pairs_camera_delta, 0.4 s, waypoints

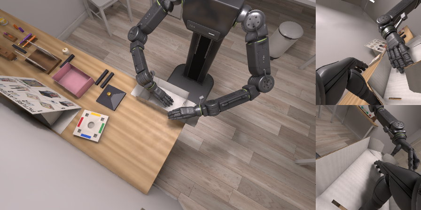R 19 -45 1030, 3 39 92, 86 46 -22, 81, tips 10 -31 88, 21 119 83, 3 122 92, -14 112 91, -29 99 77. L 101 55 923, -57 37 73, 81 14 57, 81, tips 13 10 103, 18 -89 104, 3 -90 106, -11 -90 102, -23 -88 86. Base. Camera 1734, -2 -38 -93

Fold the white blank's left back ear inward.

R: position x=+0 y=+1 z=+7 rotation rx=+0.4 ry=+0.5 rz=+0.4 thumb thumb_x=+3 thumb_y=+0 thumb_z=+0 index index_x=+0 index_y=+0 index_z=+0 middle middle_x=-1 middle_y=-7 middle_z=+5 ring ring_x=+0 ring_y=-4 ring_z=+3 | L: position x=-49 y=-27 z=+16 rotation rx=+0.1 ry=+2.2 rz=+9.2 thumb thumb_x=+0 thumb_y=+0 thumb_z=+0 index index_x=+0 index_y=+1 index_z=+0 middle middle_x=+0 middle_y=+0 middle_z=+0 ring ring_x=+0 ring_y=+0 ring_z=+0 little little_x=+0 little_y=-1 little_z=+0 | base forward=+0 left=+0 turn_left=+0.0
